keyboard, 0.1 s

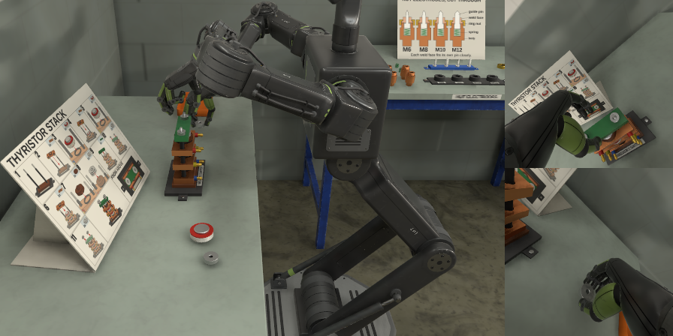R -153 695 1449, 1 100 7, -100 1 -3, 25, tips 15 28 123, 22 68 125, 3 67 125, -12 63 122, -28 65 109. L -174 541 1208, 0 100 -1, 100 0 -1, 46, tips 15 -16 124, 24 -77 125, 6 -77 125, -10 -40 66, -22 -39 60. Base. Camera 755, 1 51 86, 100 -2 0

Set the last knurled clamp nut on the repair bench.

R> f5 x14
